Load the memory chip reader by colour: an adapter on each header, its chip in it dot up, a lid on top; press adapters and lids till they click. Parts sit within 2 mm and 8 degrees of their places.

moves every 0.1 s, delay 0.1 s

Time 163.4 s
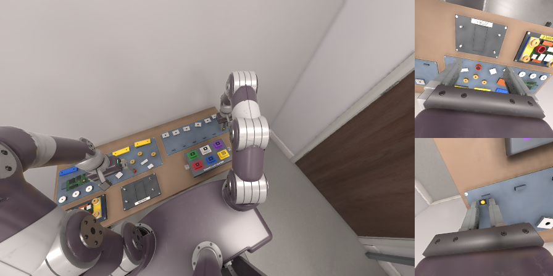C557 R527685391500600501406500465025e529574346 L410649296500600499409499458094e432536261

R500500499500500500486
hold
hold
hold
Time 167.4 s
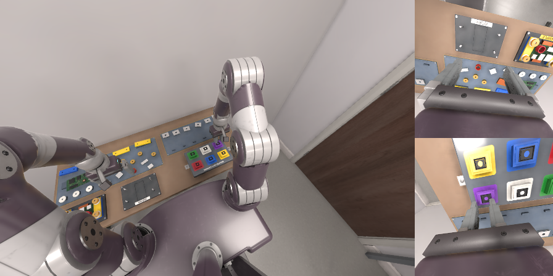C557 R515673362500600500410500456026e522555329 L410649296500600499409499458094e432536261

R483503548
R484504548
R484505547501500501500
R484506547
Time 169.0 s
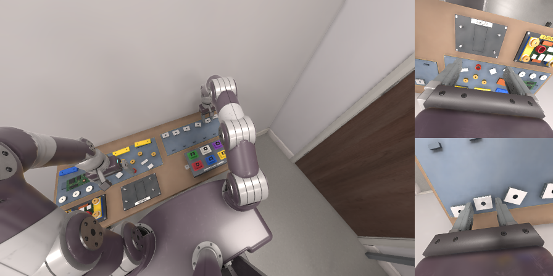C557 R501682405500600500410500456050e514582351 L410649296500600499409499458094e432536260

R500506499
R500504499
R500502499
hold
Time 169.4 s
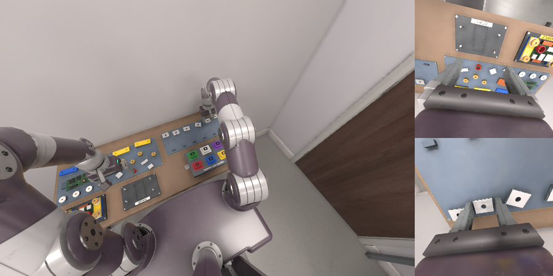C557 R501685405500600500410500456050e514584351 L410649296500600499409499458094e432536260

hold
R500499499500501500478
hold
hold
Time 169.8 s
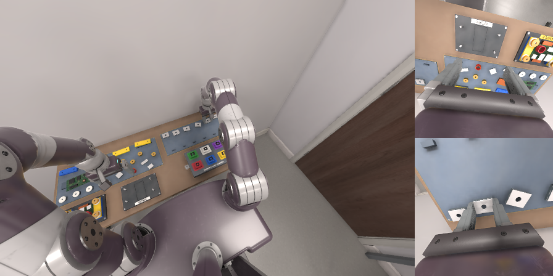C557 R501685405500600500410500457039e514584351 L410649296500600499409499458094e432536260

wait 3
R502494494
R504489488
R507487478
R511487468
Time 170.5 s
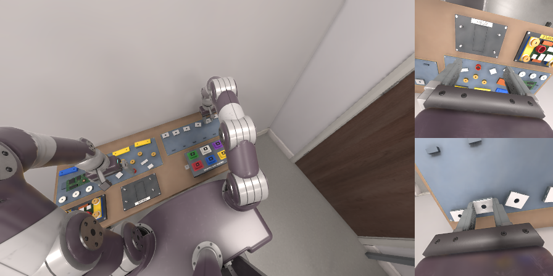C557 R502683402500600501410500457039e515581350 L410649296500600499409499458094e432536260

R514487458
R516487452
R517487449
R517488449
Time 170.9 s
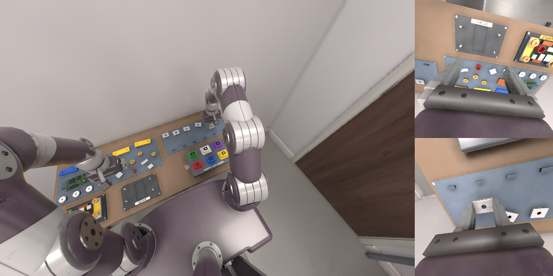C557 R507677386499600501410500457039e518567341 L410649296500600499409499458094e432536260

R518490448
R518491448
R518492447
R517494449
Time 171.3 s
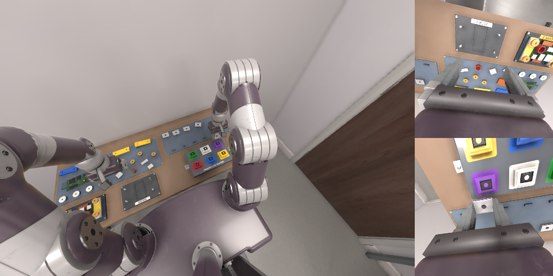C557 R515673364499600501410500457039e522555329 L410649296500600499409499458094e432536261

R515496456
R512498464
R509501475
R505503485
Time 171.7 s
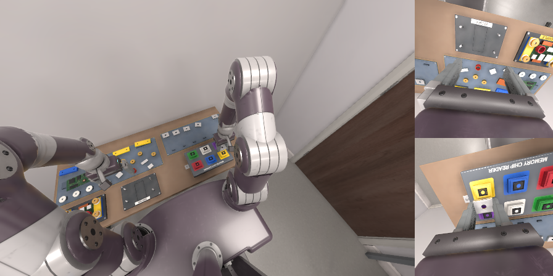C557 R522671345500600501410500457039e525549320 L410649297500600499409499458094e432536261

R502502493
hold
hold
R500504499
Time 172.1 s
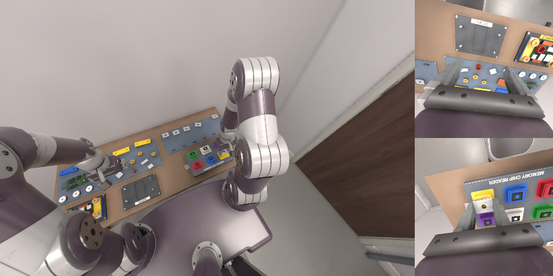C557 R523672341500600500410500457039e526549319 L410649296500600499409499458094e432536261

R500509499
R501509499
R501507500
R500507500
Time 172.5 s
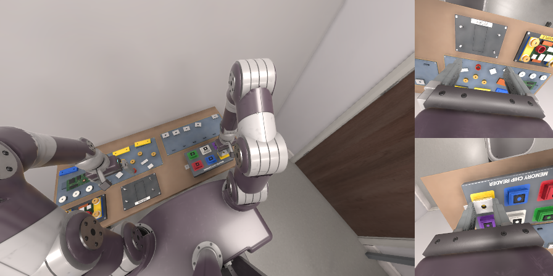C557 R523676341500600500410500457039e526551321 L410649296500600499409499458094e432536261

R500507499
R500510499
R500513499
hold
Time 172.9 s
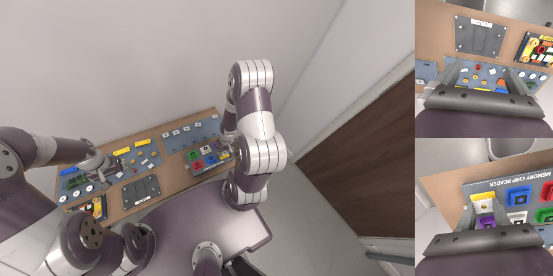C557 R523677342500600501410500457039e526552324 L410649297500600500409499458094e432537262

hold
R500505499
R500499499
R500498499
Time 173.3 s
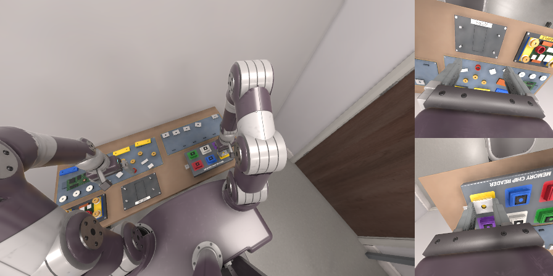C557 R523677341500600501410500457039e526552323 L410649297500600499409499458094e432536262

hold
hold
hold
R500498499500500500511
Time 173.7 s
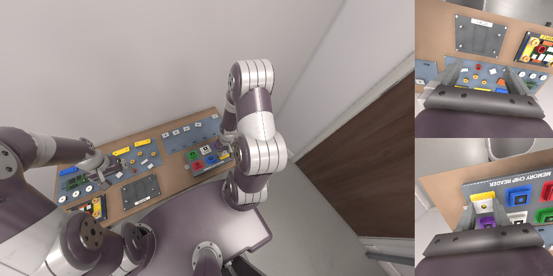C557 R523677341500600500410500457039e526552322 L410649296500600499409499458094e432536261

hold
hold
hold
hold
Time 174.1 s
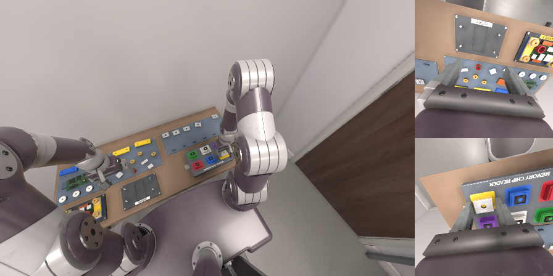C557 R523676341500600500410500457050e526552322 L410649296500600499409499458094e432536261

hold
R498494503
R494489508
R488490517500502500500
R482493526500505500500
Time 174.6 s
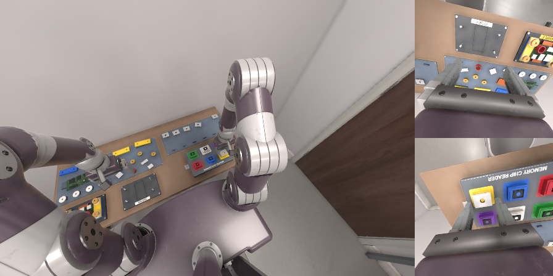C557 R521674344500600500410500457050e525550321 L410649297500600499409499458094e432536261

R476496535500508500500
R472498541500510500500
R470501543500510500500
R471503543501510501500
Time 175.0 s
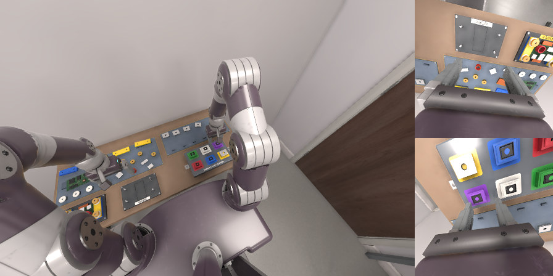C557 R510672360501600500405501469050e519553326 L410649296500600499409499458094e432536261

R471504543501511501500
R470505544501511501500
R471507544501511501500
R472508542501511501500
